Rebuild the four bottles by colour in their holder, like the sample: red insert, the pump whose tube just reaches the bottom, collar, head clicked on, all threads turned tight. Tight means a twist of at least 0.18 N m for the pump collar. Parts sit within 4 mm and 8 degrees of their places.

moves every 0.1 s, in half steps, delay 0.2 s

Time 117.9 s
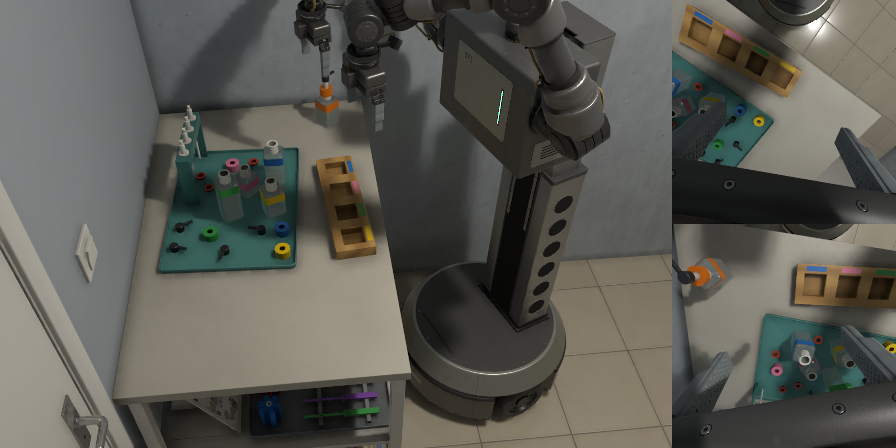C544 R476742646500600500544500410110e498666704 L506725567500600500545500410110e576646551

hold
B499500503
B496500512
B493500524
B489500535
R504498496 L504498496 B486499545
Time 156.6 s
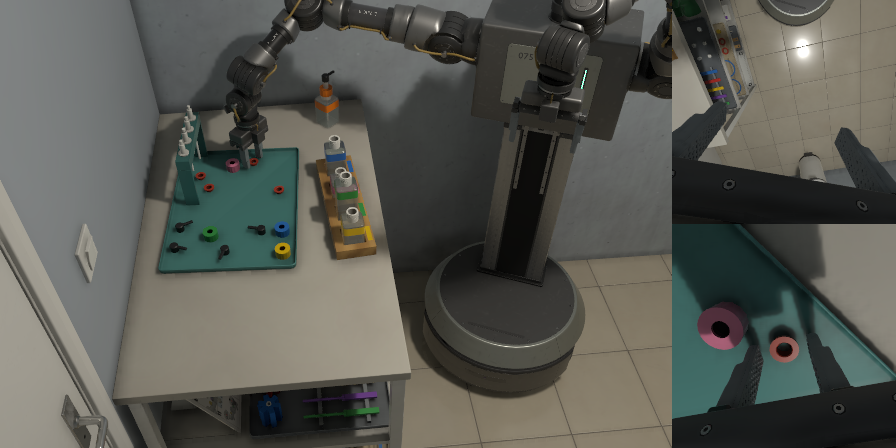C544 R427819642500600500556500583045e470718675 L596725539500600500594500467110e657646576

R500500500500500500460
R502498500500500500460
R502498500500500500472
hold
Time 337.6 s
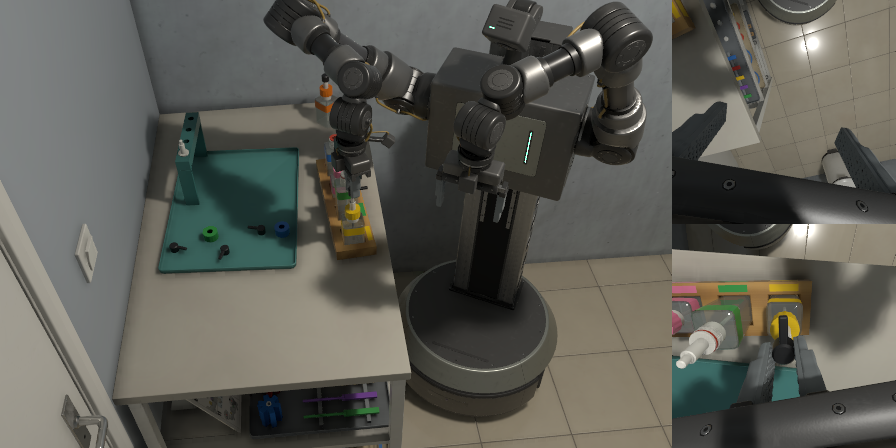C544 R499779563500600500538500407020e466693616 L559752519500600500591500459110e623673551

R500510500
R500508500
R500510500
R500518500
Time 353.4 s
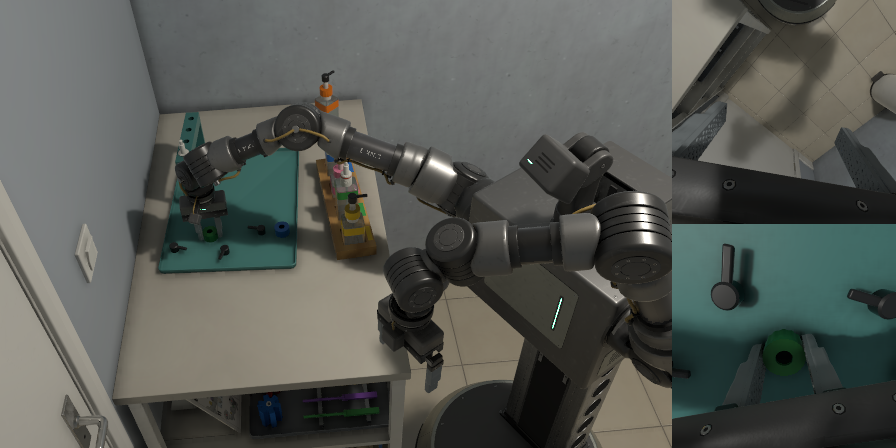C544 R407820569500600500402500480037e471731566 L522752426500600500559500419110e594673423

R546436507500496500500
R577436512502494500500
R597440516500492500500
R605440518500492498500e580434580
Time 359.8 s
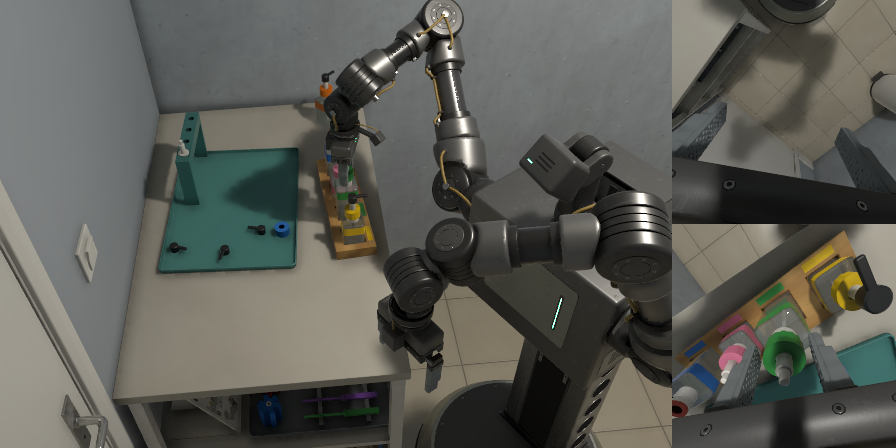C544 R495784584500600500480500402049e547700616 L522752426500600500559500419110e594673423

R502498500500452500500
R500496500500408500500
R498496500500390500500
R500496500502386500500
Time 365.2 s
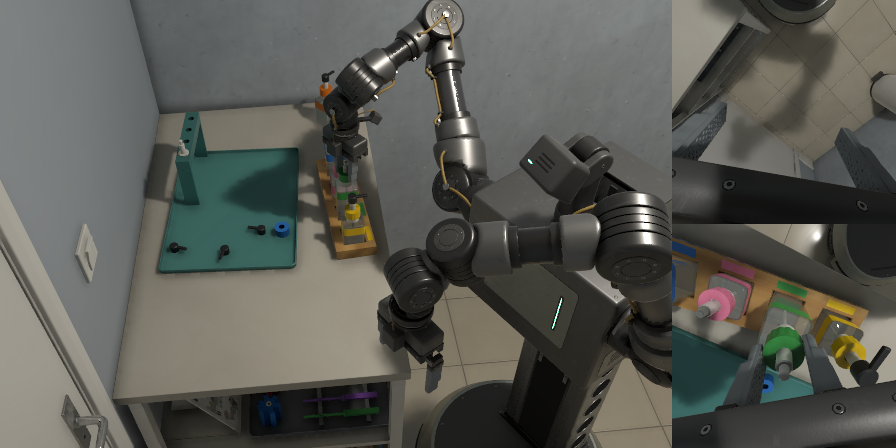C544 R495784584500600500559500420037e548700616 L522752426500600500559500419110e594673423

R502504500498590500500
R500504500500544500500
hold
hold
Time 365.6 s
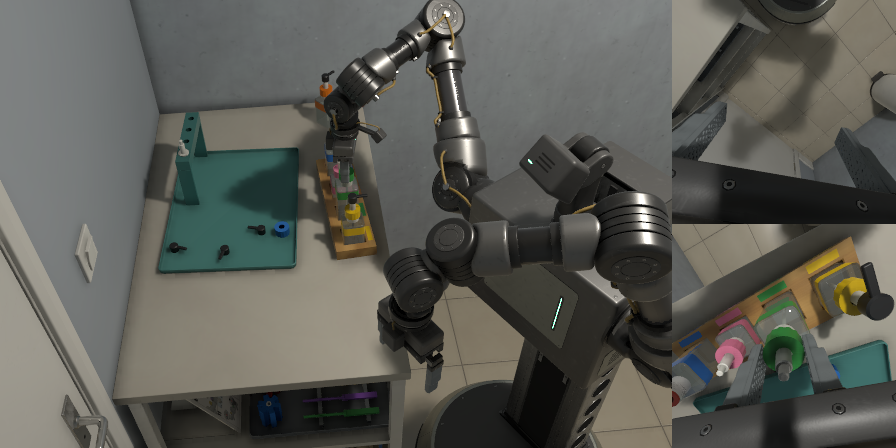C544 R495784584499600500480500402037e548700615 L522752426500600500559500419110e594673423

R502504500500500500512
hold
hold
hold
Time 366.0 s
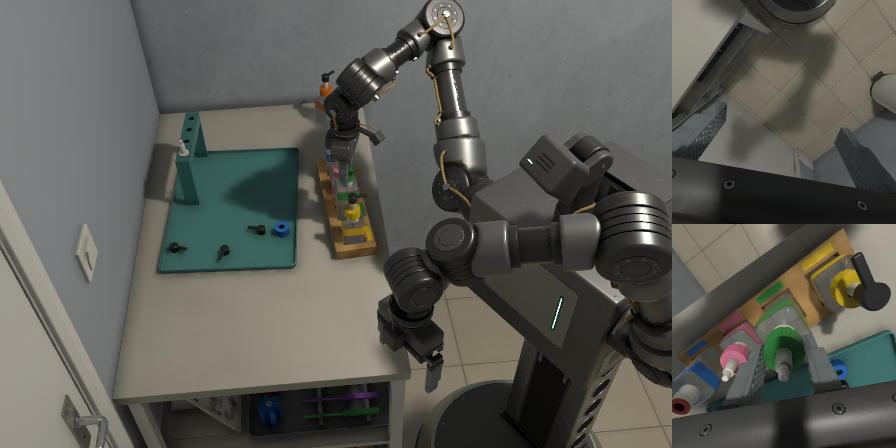C544 R495784584499600500478500402037e548700615 L522752426500600500559500419110e594673423

R500500500500492500500
R500498500500452498500
R500498500500408498500
R500498500500388500500
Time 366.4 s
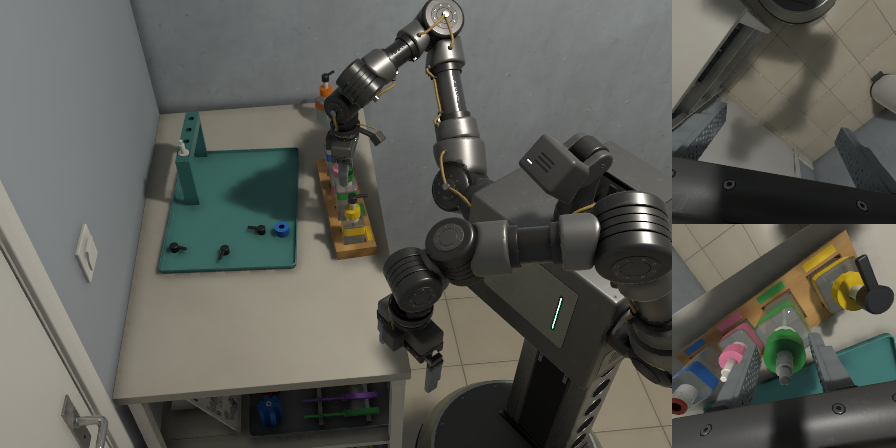C544 R495784584500600500486500401049e548700615 L522752426500600500559500419110e594673423

R500498500500384500500
R500498500500384500500
R500498500500382500500
R500500500500382500500e502496498
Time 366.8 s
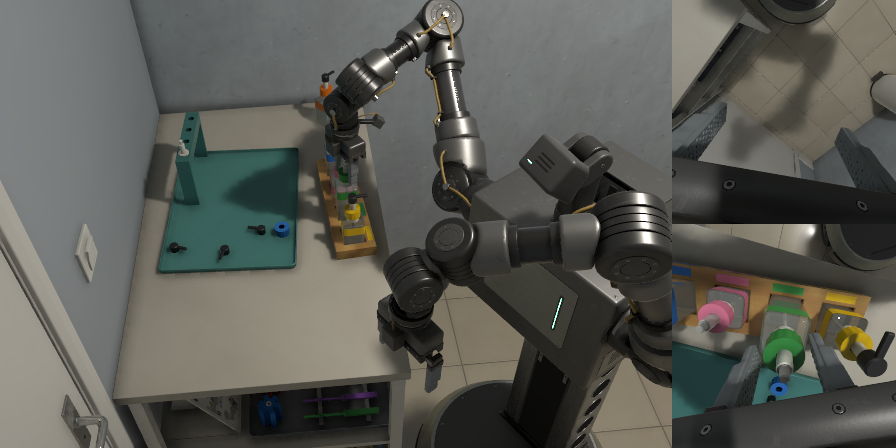C544 R495784584500600500571500429049e547700616 L522752426500600500559500419110e594673423

R502500500500384500500
R502500500500386500500
R500500500500384500500
R500500500500382500500
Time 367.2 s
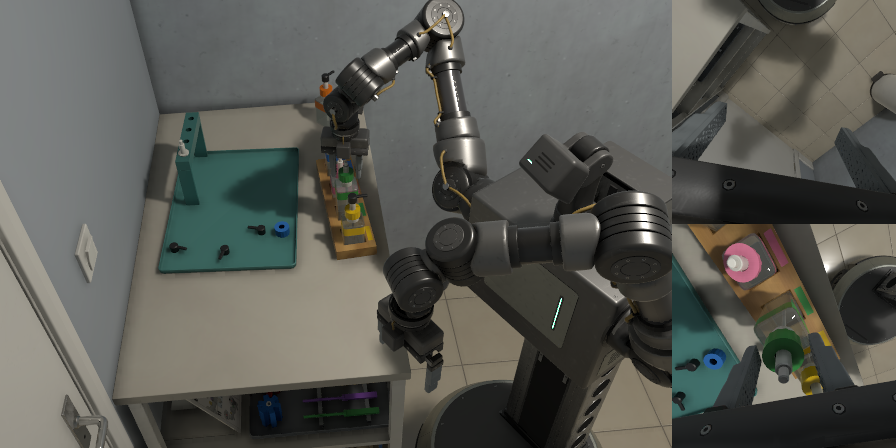C544 R495784584500600500600500509049e548700616 L522752426500600500559500419110e594673423

R500498498502384500500
R500498498502386500500
R500500500500386500500
R500500500500386500500
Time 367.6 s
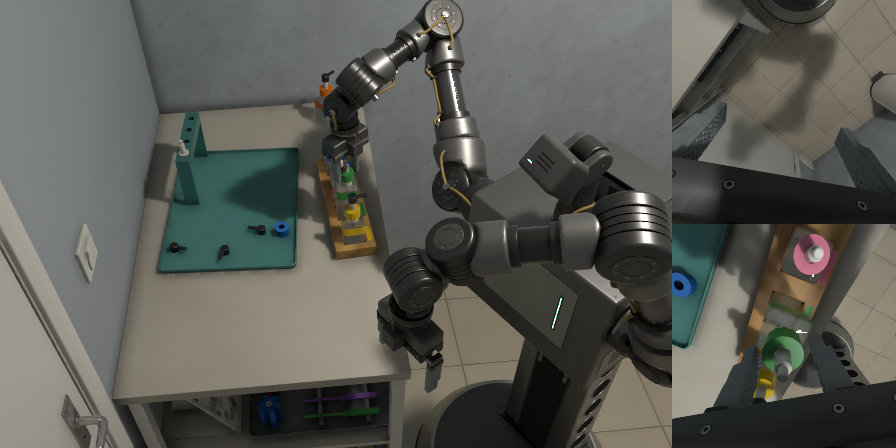C544 R495783584500600500556500583049e547700616 L522752426500600500559500419110e594673423

R500500500500384500500
R500500500500384500500
R500500500500384500500
R502500500500384500500
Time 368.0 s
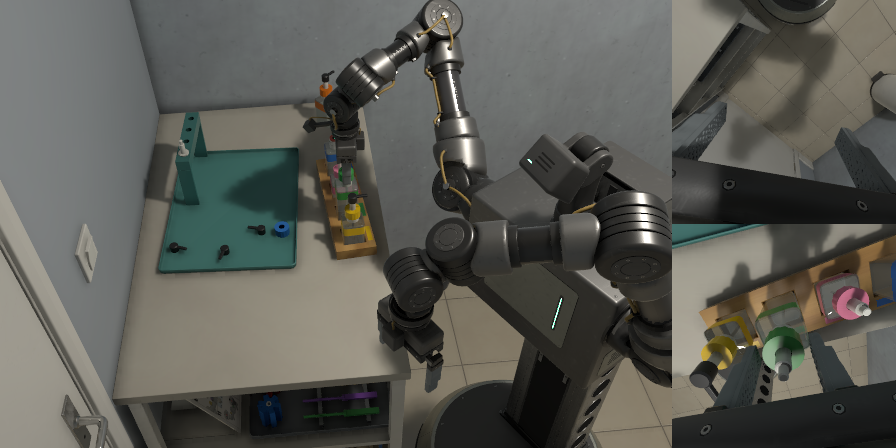C544 R495784584500600500473500596049e547701617 L522752426500600500559500419110e594673423

R502500500500384500500
R500500500500384500500
R500500500500392500500
R500500500500432500500
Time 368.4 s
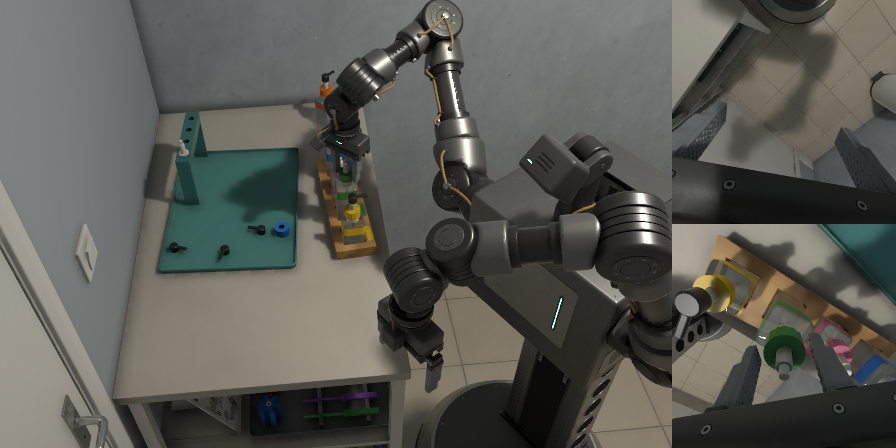C544 R495784584500600500409500541049e547702617 L522752426500600500559500419110e594673423

hold
hold
hold
R500500500500500500484
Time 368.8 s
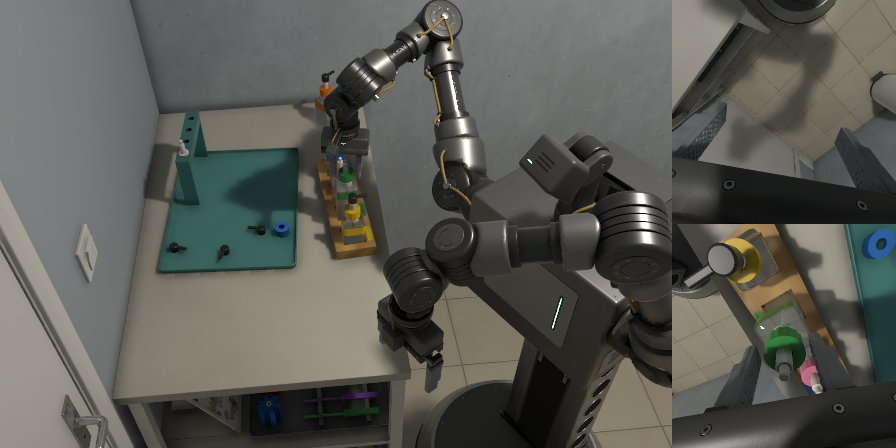C544 R495784584500600500401500512049e547703618 L522752426500600500559500419110e594673423

hold
hold
hold
hold
hold
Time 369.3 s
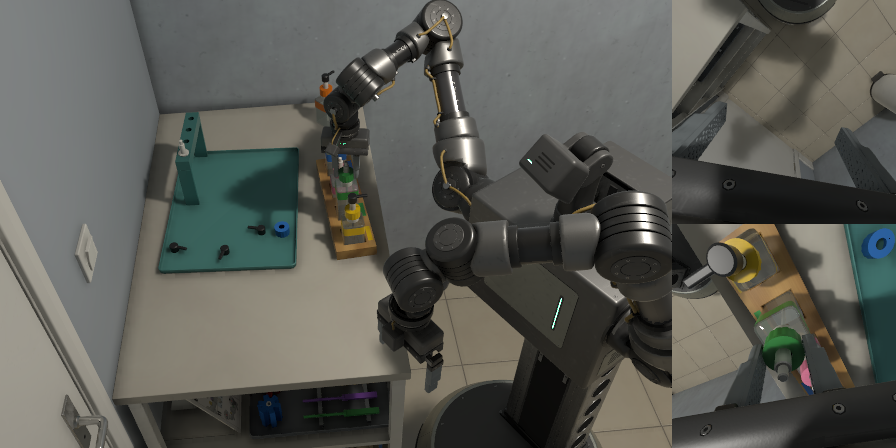C544 R495784584500600499401500512037e547703618 L522752426500600500559500419110e594673423

R500500498500526500500
R500502498500572500500
R502502498500604500500
R502502500500616500500
R500502500500616500500
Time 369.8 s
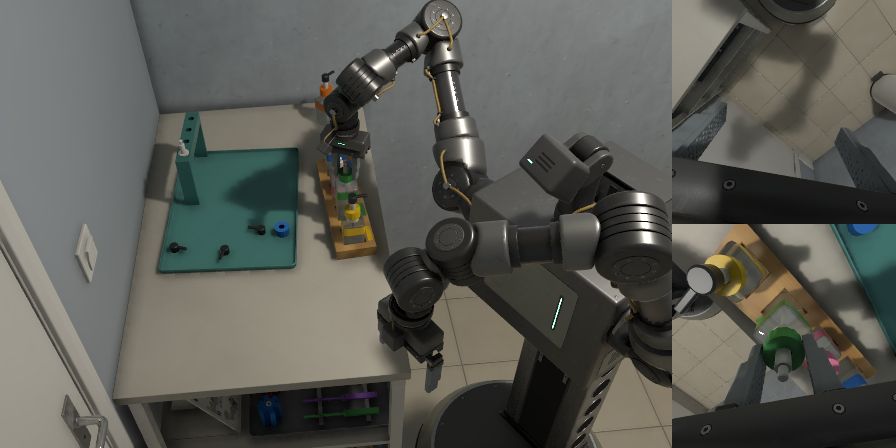C544 R495784584500600500416500555037e547702617 L522752426500600500559500419110e594673423

R500502498500616500500
R500502498500614500500
R500502500500616500500
R500502500500616500500
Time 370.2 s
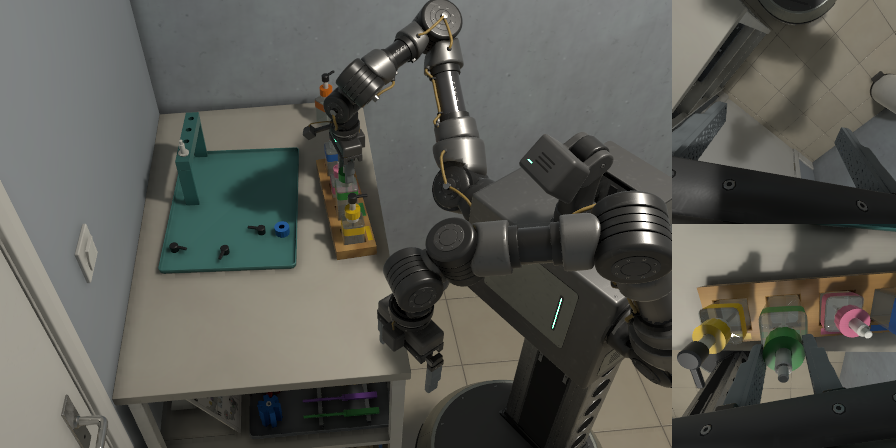C544 R495784584500600500489500599037e547702617 L522752426500600500559500419110e594673423

R500502500500616500500e501492494
R500502500500616500500
R500502500500614500500
R500502500500614500500
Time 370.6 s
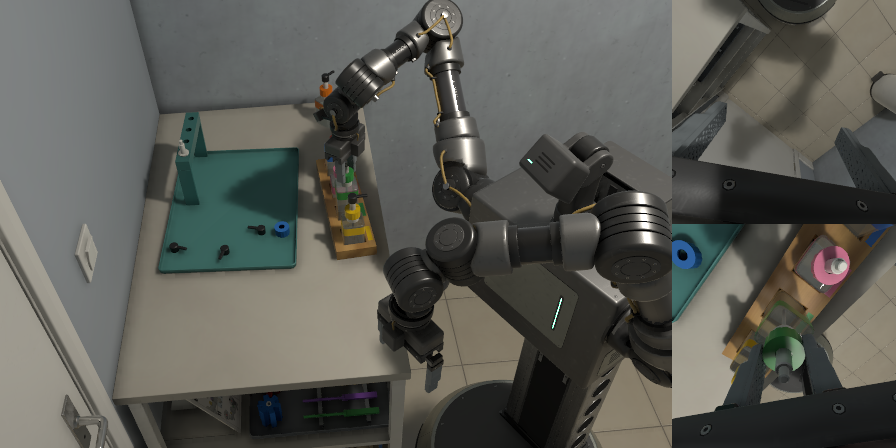C544 R495784584500600500569500572037e547701616 L522752426500600500559500419110e594673423

R500502500500616500500
R500502500500618500500
R500502500500618500500
R500502500500614500500
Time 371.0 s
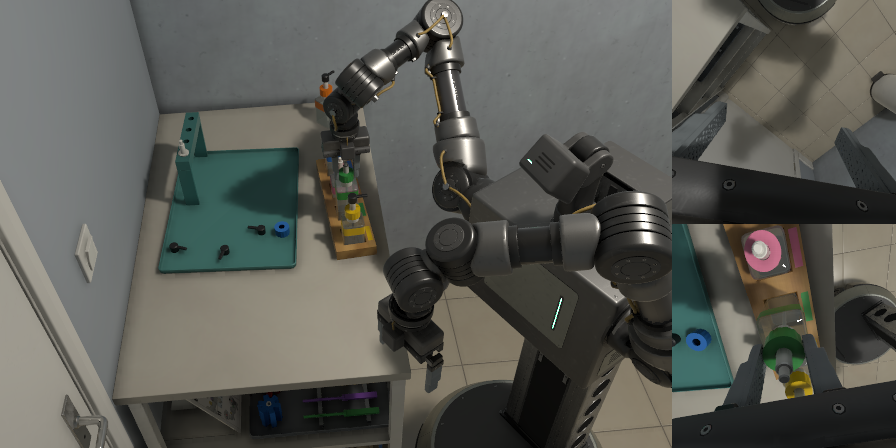C544 R495784584500600500600500493037e547700616 L522752426500600500559500419110e594673423

R500502502500616500500
R500502502500616500500
R500502502500616500500
R502502502500618500500
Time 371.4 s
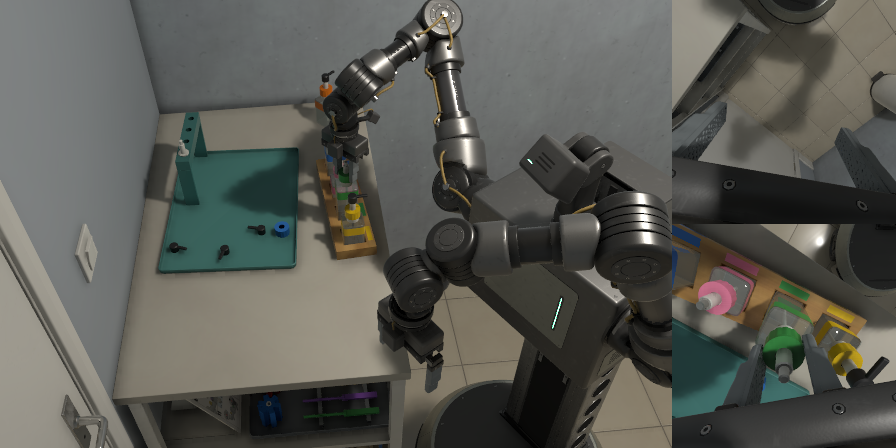C544 R494784584500600500560500420037e547700615 L522752426500600500559500419110e594673423

R502502500500616500500
R502502500500588500500
R502502500500542500500
hold
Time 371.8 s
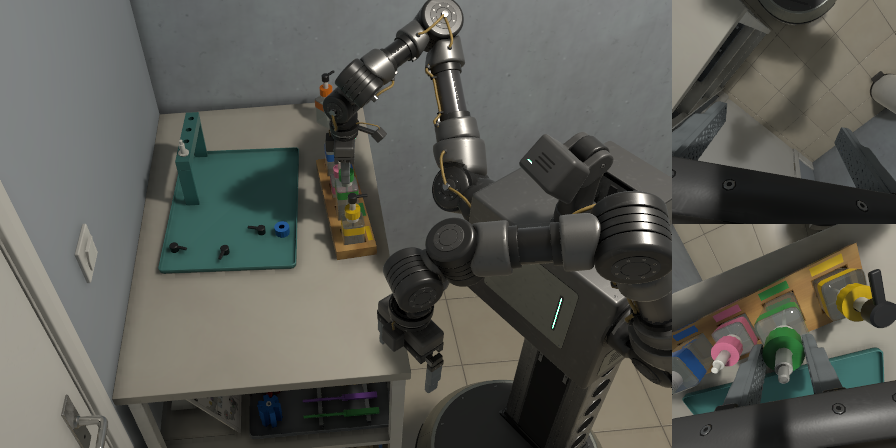C544 R495784584500600500484500401037e547700615 L522752426500600500559500419110e594673423

hold
R500502500500500500512
hold
hold
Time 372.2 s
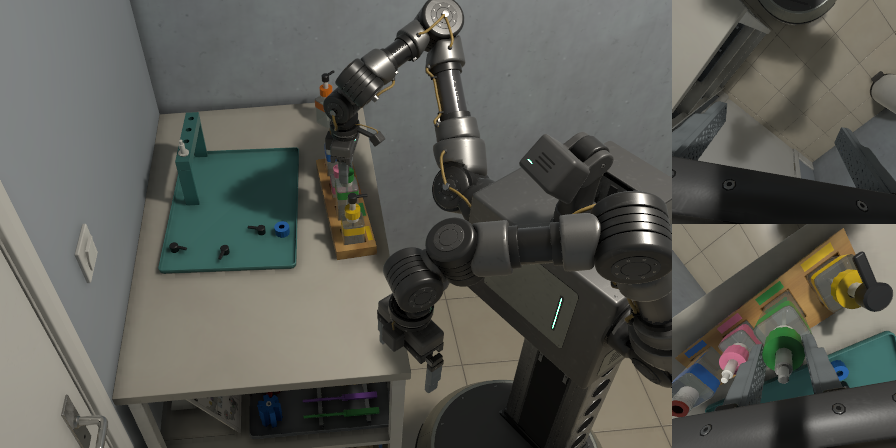C544 R495784584500600500478500402037e548700615 L522752426500600500559500419110e594673423

hold
R500498500500490500500
R502498500500450500500
R502498500500408500500
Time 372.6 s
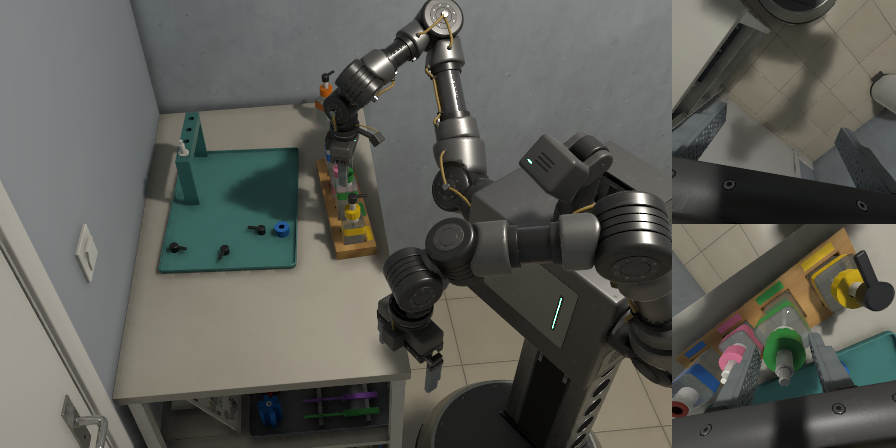C544 R495785584500600500479500402049e547700615 L522752426500600500559500419110e594673423

R500498500500388500500
R500498500502384500500
R500500500502384500500
R502500498500384500500
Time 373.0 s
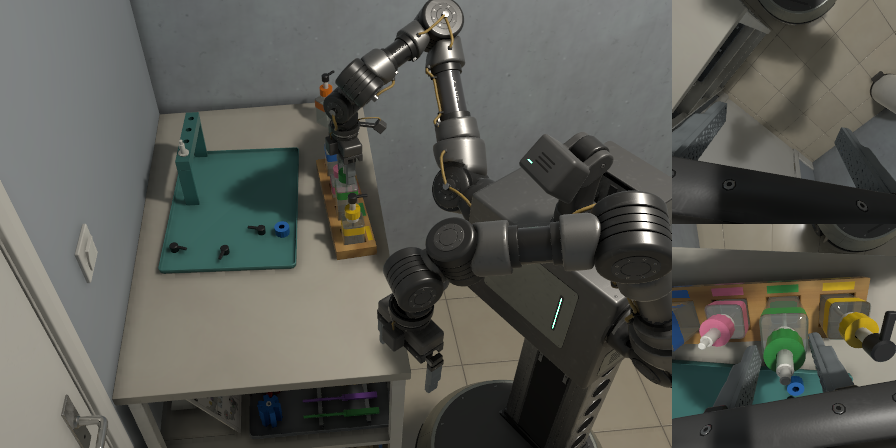C544 R495784585500600500554500416049e547700616 L522752426500600500559500419110e594673423

R500498498500384500500
R500498500500384500500
R500500500500384500500
R500500500502386500500
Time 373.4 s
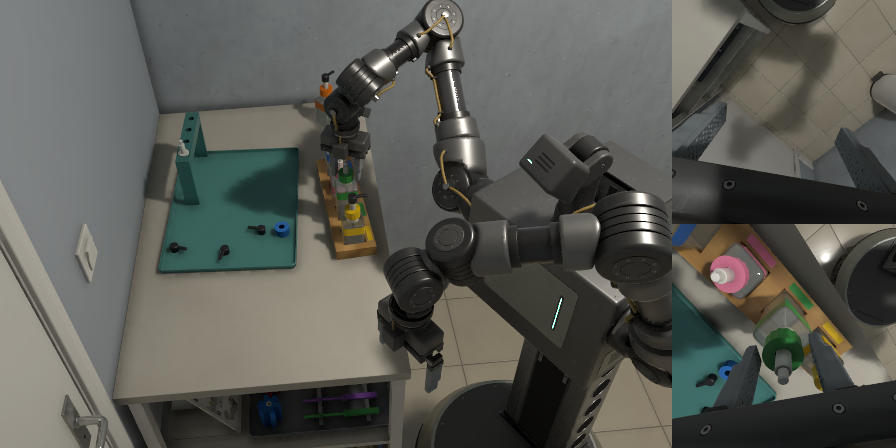C544 R495784584500600500599500488049e547701616 L522752426500600500559500419110e594673423

R500500500502384500500e500496496
R502500500500384500500
R502500500500382500500
R500500500500384500500
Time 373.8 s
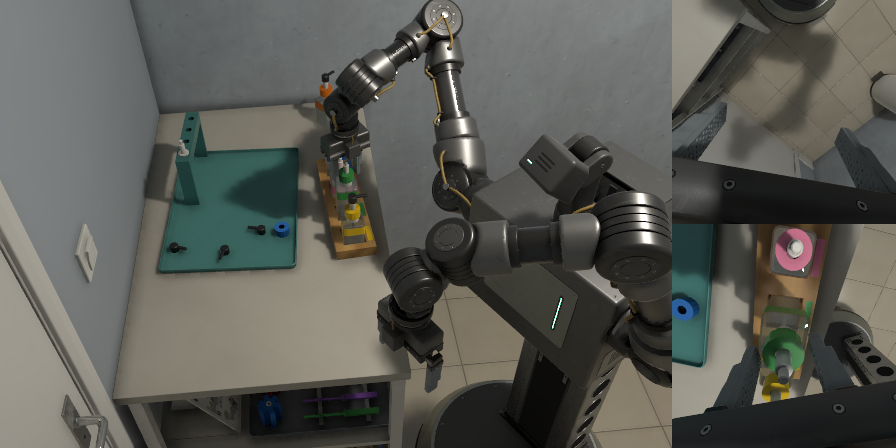C544 R495784584500600500573500568049e547701616 L522752426500600500559500419110e595673423

R500500500500386500500
R500500500500386500500
R500500500502384500500
R500498498502382500500
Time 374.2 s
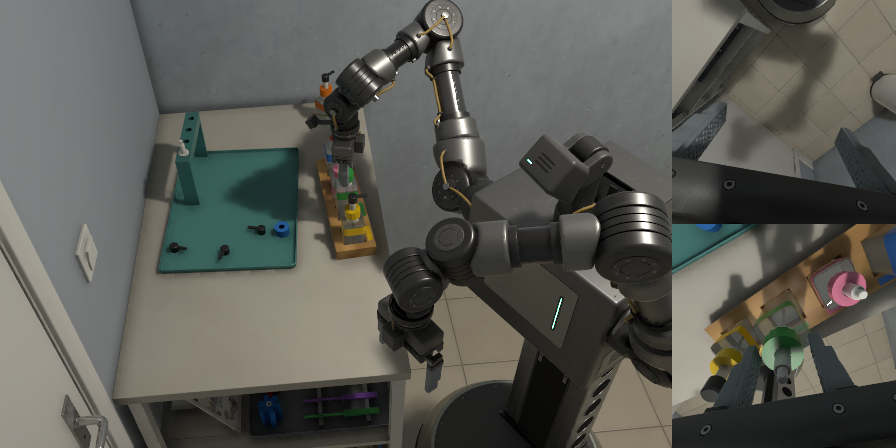C544 R495784584500600500495500600049e547702617 L522752426500600500559500419110e595673423

R500498498500384500500
R500500500500386500500
R500500500500384500500
R500500500500392500500
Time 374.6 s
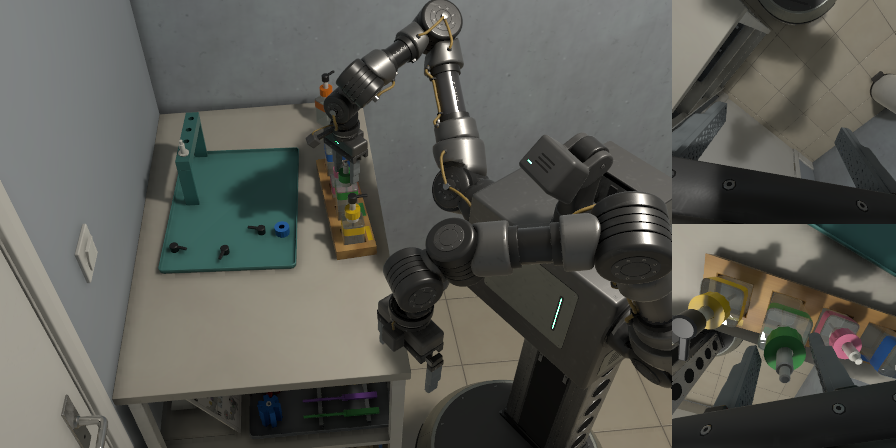C544 R495784584500600500420500560049e547702617 L522752426500600500559500419110e595673423

R500500500500434500500
R502500500500476500500
hold
hold
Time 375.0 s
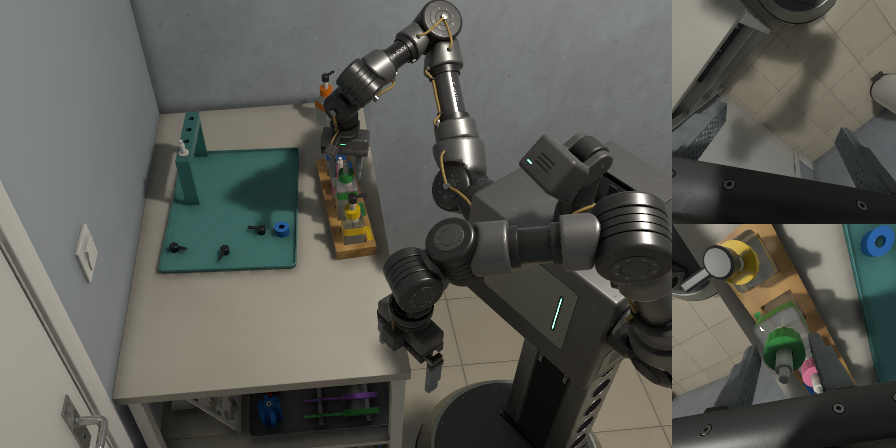C544 R495784584500600500401500512049e547703618 L522752426500600500559500419110e595673423

R500500500500502500484
hold
hold
hold
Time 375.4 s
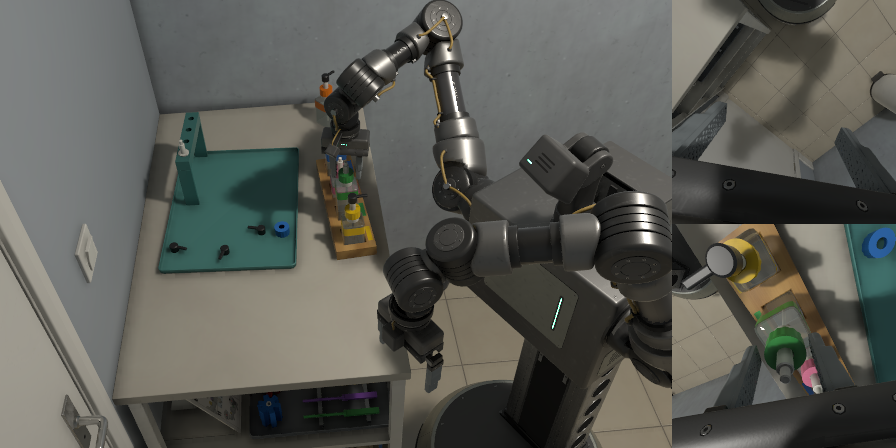C544 R495784584500600500401500512047e547703618 L522752426500600500559500419110e595673423

hold
hold
R500500500500508500500
R500500500500548500500
R500502500500590500500
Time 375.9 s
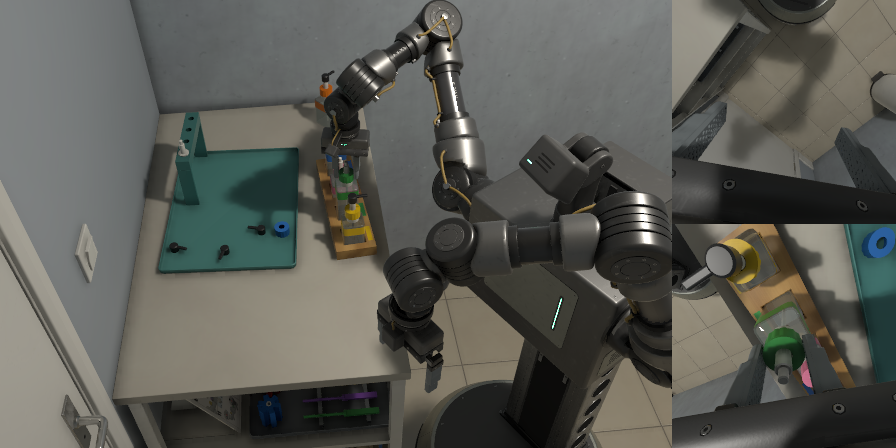C544 R495784584500600500401500513037e547703618 L522752426500600500559500419110e595673423

R500502500500610500500
R500502500500614500500
R500502498500616500500
R500502498500614500500
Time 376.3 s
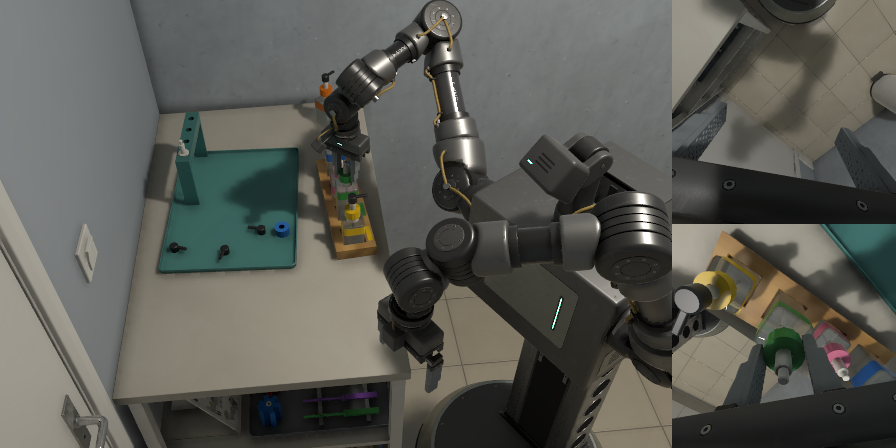C544 R495784584500600500430500571037e547703617 L522752426500600500559500419110e595673423

R500502500500614500500
R500502500500614500500
R500502500500616500500
R500502500500614500500e500492496
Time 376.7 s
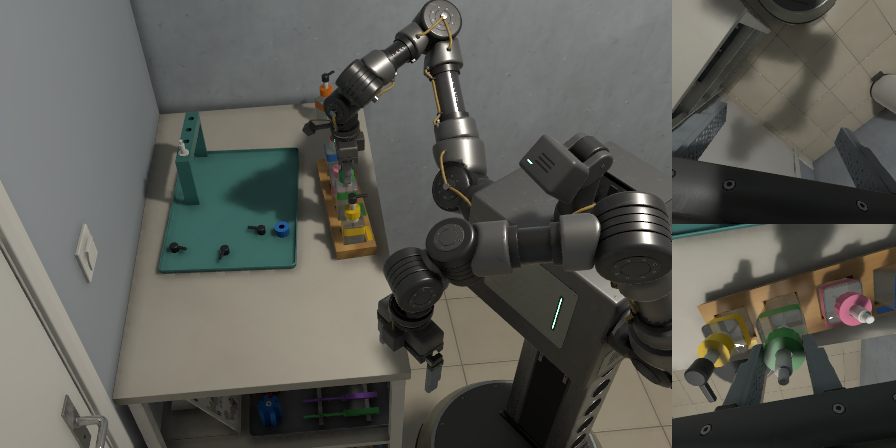C544 R495784584500600500509500600037e547702617 L522752426500600500559500419110e595673423

R500502500500614500500
R500502500500614500500
R500502500500614500500
R500502500500612500500
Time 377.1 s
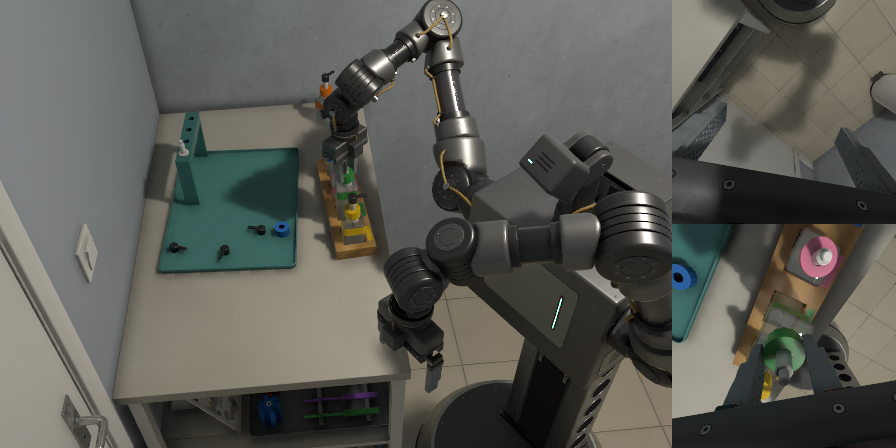C544 R495785584500600500582500558037e547701616 L522752426500600500559500419110e594673423

R500502500500614500500
R500502500500612500500
R500502500500604500500
R500504500500594500500
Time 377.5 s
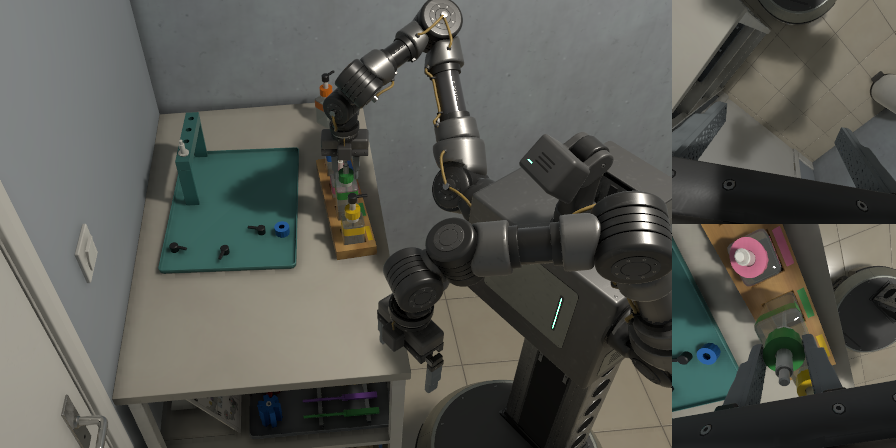C544 R495785584500600500597500476037e547701616 L522752426500600500559500419110e594673423

R500504500500590500500
R500504502500590500500
R500504502500588500500
R502506502500592500500
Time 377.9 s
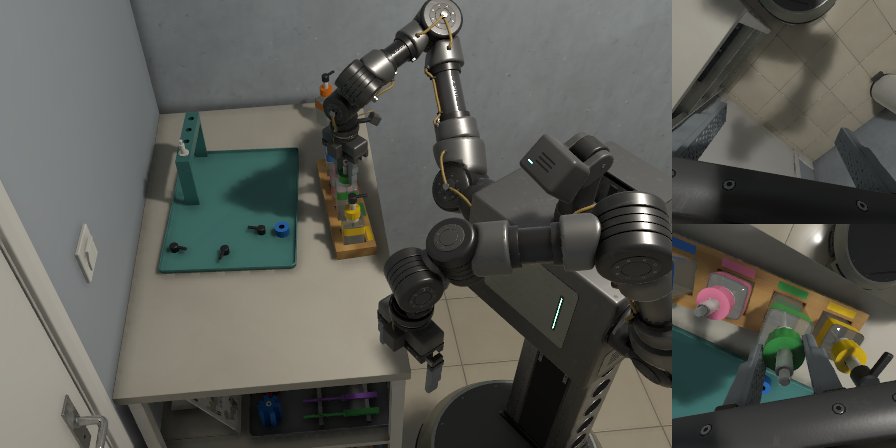C544 R495785584500600500558500418037e547700616 L522752426500600500559500419110e594673423

R502506500500592500500
R502504500500584500500
R500502500500552500500
hold
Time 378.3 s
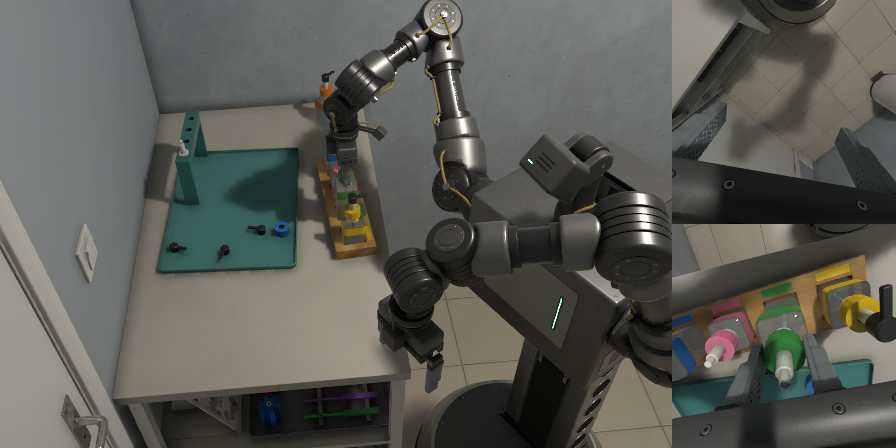C544 R495785584500600500495500400037e547700616 L522752426500600500559500419110e594673423

hold
hold
R500502502500502500511
hold
hold
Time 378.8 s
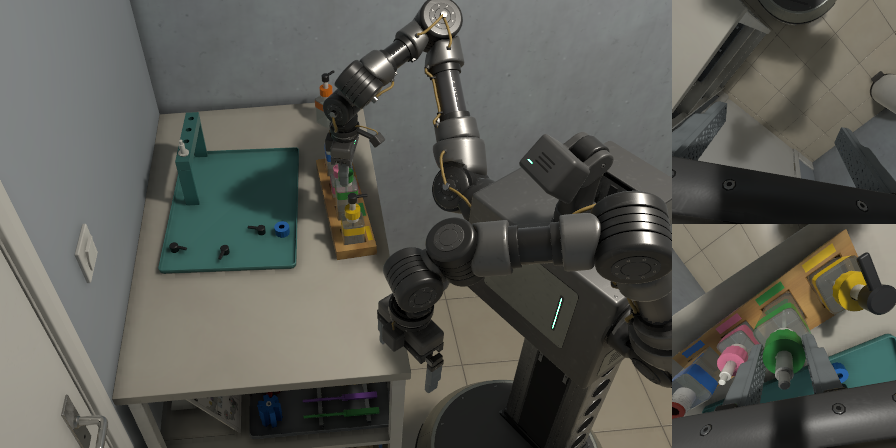C544 R495785584500600500480500402037e547700616 L522752426500600500559500419110e594673423

hold
hold
hold
R500482498
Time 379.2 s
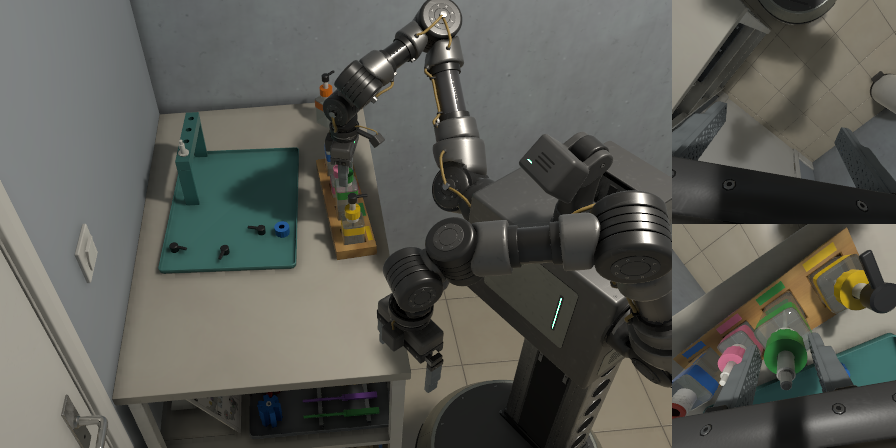C544 R495786585500600500479500402048e547700616 L522752426500600500559500419110e594673423

R500452498
R492430495500494500500
R475426489500484500500
R448454481500470500500
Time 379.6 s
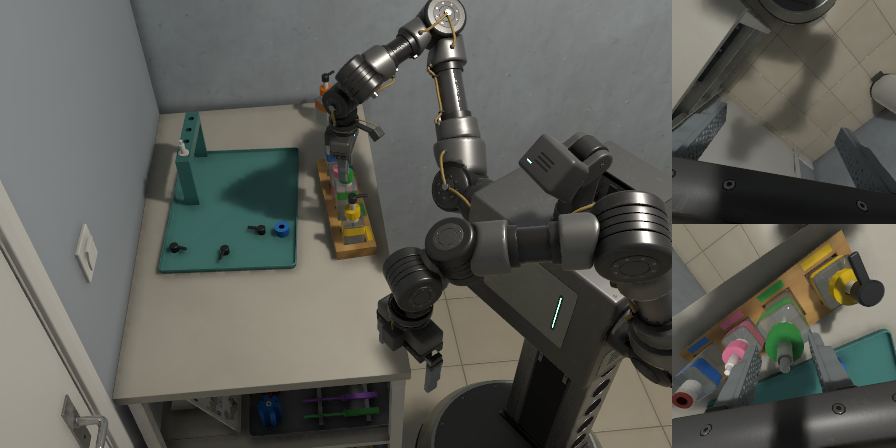C544 R494777584500600500481500402048e550695612 L522752427500600500559500419110e594673423

R417500470500454500500
R397536464500442500500e391500469
R387552461500438500500e381508462
R390556459500436500500e382516456
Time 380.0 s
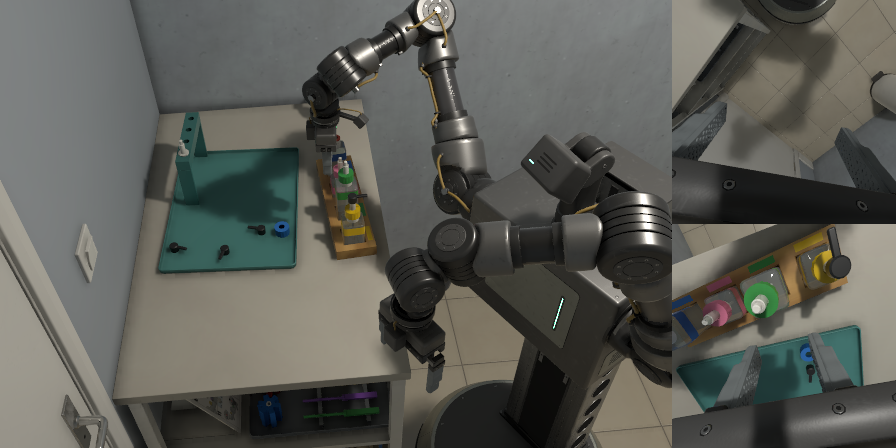C544 R481773579500600500507500400048e541692607 L523752426500600500559500419110e594673423

R390556457500434502500
R388556459500434502500
R389556461500436502500
R389556461500438502500
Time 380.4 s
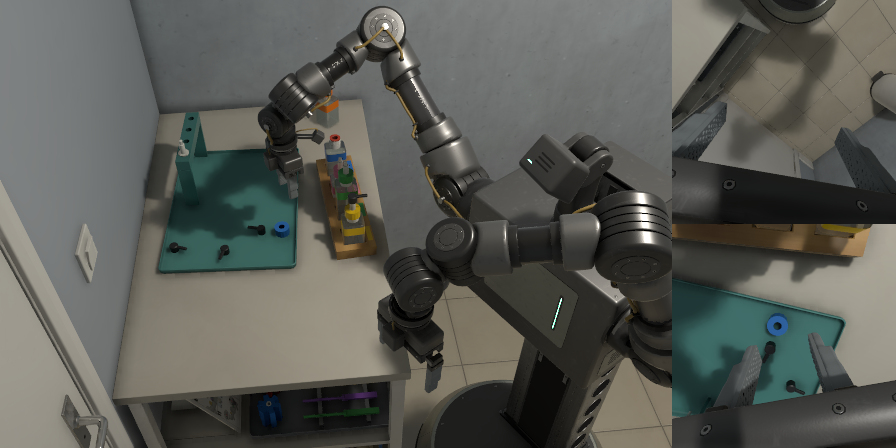C544 R457785570501600500553500415048e515694597 L522752426500600500559500419110e594673423

R388556459500436502500
R392554459500436502500
R395552461500440502500
R417552470500452502500
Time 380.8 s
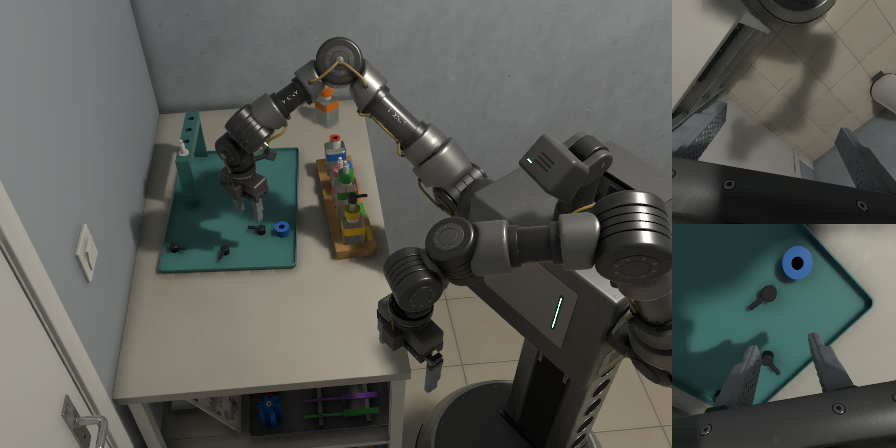C544 R430798560501600500589499454048e488703574 L522752426500600500559500419110e594673423

R452552481498472502500
R479540492498488504500
R494518501500496504500
R500502500
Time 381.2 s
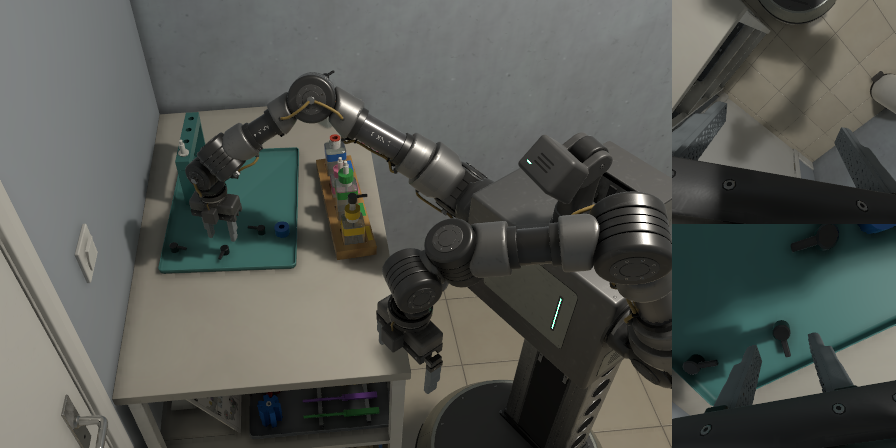C544 R418809556501600500597499477048e478712564 L522752426500600500559500419110e594673423

hold
hold
R500522500500500500488
R502544500
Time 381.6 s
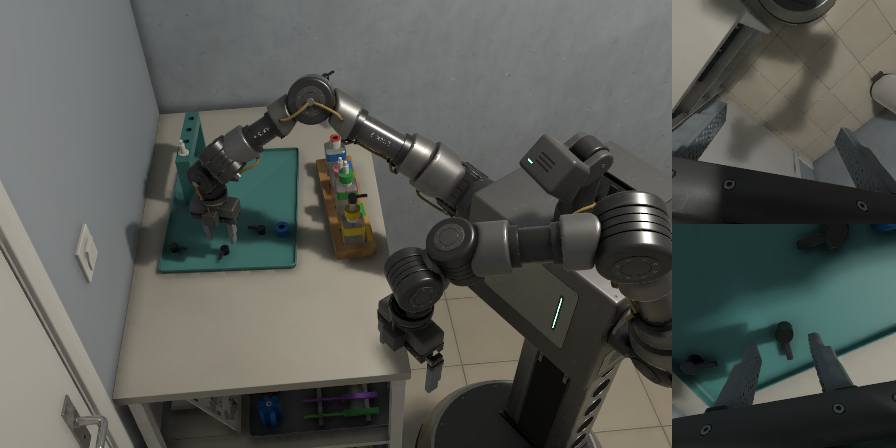C544 R418809556500600500597500477048e478713565 L522752426500600500559500419110e594673423

R502550500
R500542500
R500524498
hold
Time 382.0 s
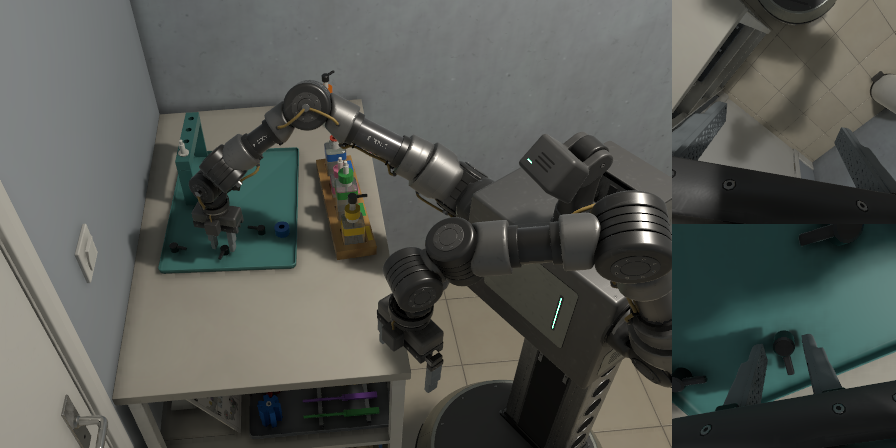C544 R418819556500600500597500477036e476718565 L522752426500600500559500419110e594673423

R502498500
hold
hold
hold
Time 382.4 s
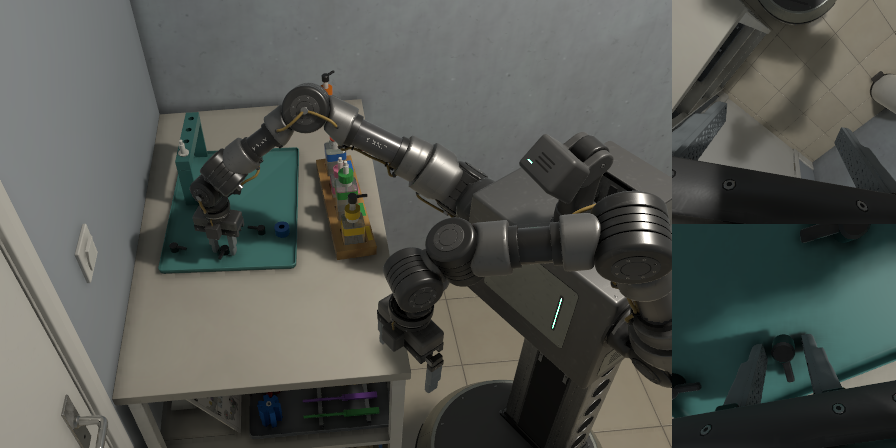C544 R418820556500600500597500477036e476718565 L522752426500600500559500419110e594673423

R500500500500502500463
hold
R502500500500500500500
hold
R500500500
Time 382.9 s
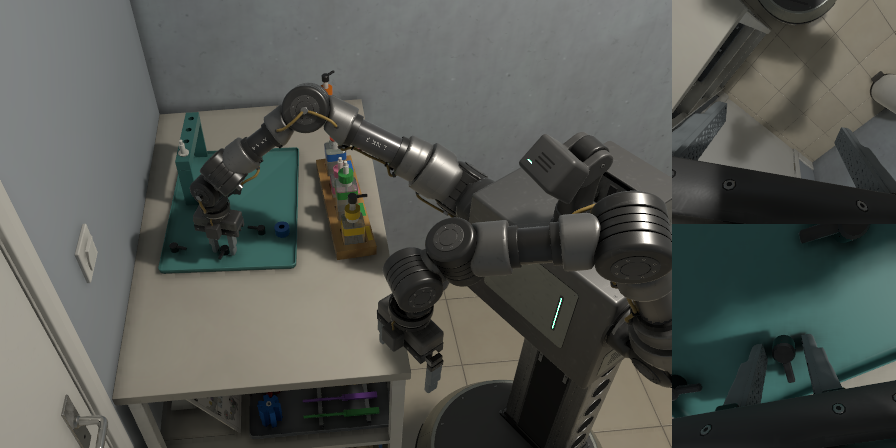C544 R418820556500600500597500476024e476718565 L522752426500600500559500419110e594673423

hold
R502484500500498500500e507484495
R508458505500494500500
R526442517500480500500
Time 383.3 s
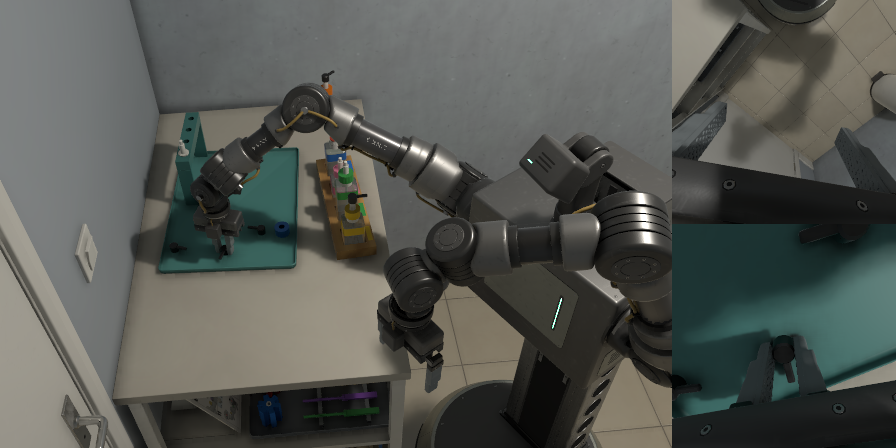C544 R418820556500600500597500477021e476717565 L522752426500600500559500419110e594673423

R555444536500460500500
R579452552500440500500
R592456563500430500500
R598456568502426498500
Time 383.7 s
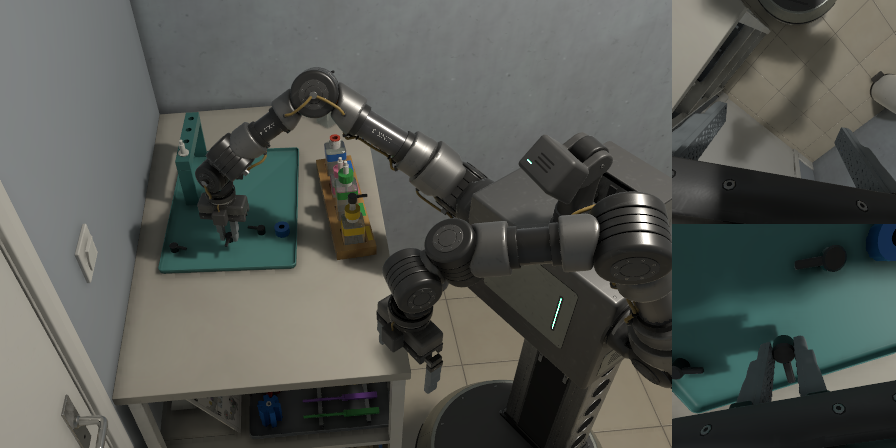C544 R426808561500600500600500499021e486705573 L522752426500600500559500419110e594673423

R602454568502422498500e588448561
R602452568502422498500e595462572
R602452570500422498500e603476579
R600454570500424498500e606490581
